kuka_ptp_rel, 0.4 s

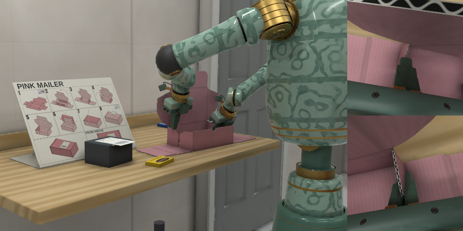R joints 70 19 -110 88 47 -76 123, 510 -87 20, 57 -4 -82, -7 -100 0, 3. L joints 67 36 -88 94 71 -73 83, 523 140 85, 35 -13 -93, -9 -99 11, 0. Torso joints 390. Base. Camera -669 1374 386, 69 -71 -15, -72 -70 1

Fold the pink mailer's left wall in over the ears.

R: PTP_REL {A1 -0.01, A2 0.13, A3 0.00, A4 0.30, A5 -0.09, A6 -0.20, A7 0.20}
R: GRIP(0.3)
L: PTP_REL {A1 1.52, A2 1.90, A3 0.51, A4 3.00, A5 2.25, A6 -2.26, A7 0.83}
